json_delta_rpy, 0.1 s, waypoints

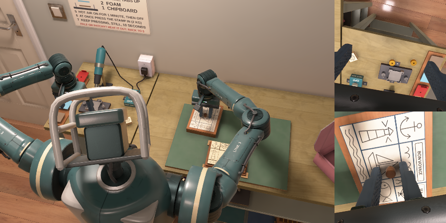R 564 -134 52, 0 0 -100, -1 100 0, 28. L 343 309 238, 0 0 -100, 0 100 0, 110. Base. Camera -354 -290 1183, 61 22 -77, 27 -96 -6

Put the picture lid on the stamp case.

{"right": {"position": {"x": -0.3, "y": -0.2, "z": 1.0}, "rotation": {"roll": -0.1, "pitch": -0.3, "yaw": -0.5}, "grip": 0.06}, "base": {"forward": -0.1, "left": 0.3, "turn_left": 0.0}}
